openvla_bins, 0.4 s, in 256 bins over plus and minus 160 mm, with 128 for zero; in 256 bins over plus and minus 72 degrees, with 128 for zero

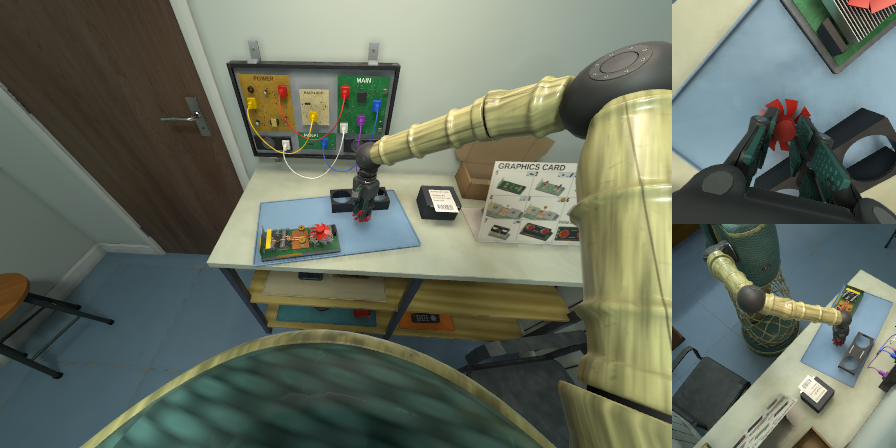R 102 -51 864, -1 68 73, -64 -57 52, 26. Camera 680, 0 -67 -74

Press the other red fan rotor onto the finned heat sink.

83 112 87 128 128 128 42
